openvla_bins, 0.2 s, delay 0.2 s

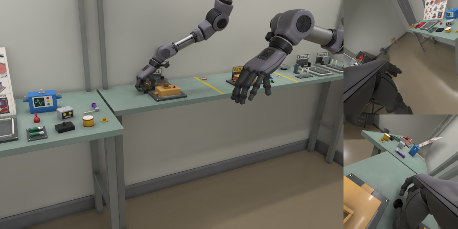R -140 -122 1649, -2 91 41, -90 16 -41, 18, tips 16 24 108, 23 69 109, 5 44 74, -11 40 66, -27 38 60. L 232 -58 902, -3 91 41, 90 -16 42, 96, tips 15 12 123, 26 -105 124, 5 -106 125, -16 -106 122, -40 -102 103. Base. Camera 587, 3 -91 -41

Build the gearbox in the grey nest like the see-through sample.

128 128 128 128 128 128 25 128 128 128 128 126 128 128 128 128 128 128 128 128 128 128 128 128 128 128 128 128 255 128 128 128 128 128 128 128 128 128 128 128 128 128 128 128 128 128 128
